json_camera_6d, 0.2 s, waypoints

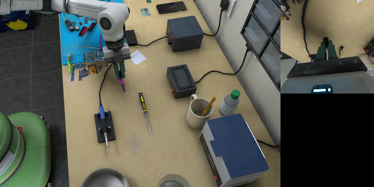R -79 -75 982, 10 81 58, 96 -23 15, 12. Camera 821, 0 -56 -83
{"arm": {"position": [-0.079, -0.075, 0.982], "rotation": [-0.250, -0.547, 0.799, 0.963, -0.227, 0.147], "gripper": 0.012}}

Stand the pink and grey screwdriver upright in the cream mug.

{"arm": {"position": [-0.021, -0.099, 0.929], "rotation": [-0.069, -0.727, 0.683, 0.997, -0.068, 0.028], "gripper": 0.000}}
